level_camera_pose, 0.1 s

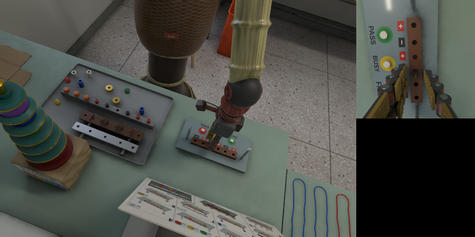R 205 683 345, 0 100 1, -32 1 -95, 28. Base. Camera 743, 11 84 53, 99 -13 0
R551671336500600501468501405028 B500500500

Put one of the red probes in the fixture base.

R551661336500600501468501405028
